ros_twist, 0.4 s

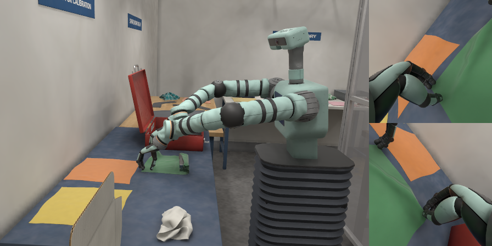R 660 -5 38, 4 1 -100, 99 16 4, 0, tips 13 37 102, 18 47 104, 4 45 104. L 673 192 19, 2 0 -100, -99 12 -2, 22, tips 13 -22 105, 17 -57 105, 3 -56 106. Base. Camera 457 1514 528, 5 -97 -23, -100 -6 4

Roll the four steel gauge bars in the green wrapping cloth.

right_twist: {linear: {x: 0.000, y: 0.000, z: 0.000}, angular: {x: 0.00, y: 0.00, z: 0.00}}
right_gripper: {position: 0.000}
right_thumb: {thumb_x: 0.000, thumb_y: 0.000, thumb_z: 0.000}
right_index: {index_x: 0.000, index_y: 0.000, index_z: 0.000}
right_middle: {middle_x: 0.000, middle_y: 0.000, middle_z: 0.000}
left_twist: {linear: {x: 0.001, y: 0.002, z: -0.017}, angular: {x: 0.00, y: 0.00, z: 0.00}}
left_gripper: {position: 0.022}
left_thumb: {thumb_x: 0.000, thumb_y: 0.000, thumb_z: 0.000}
left_index: {index_x: 0.000, index_y: 0.000, index_z: 0.000}
left_middle: {middle_x: 0.000, middle_y: 0.000, middle_z: 0.000}
cmd_vel: {linear: {x: 0.000, y: 0.000}, angular: {z: 0.000}}
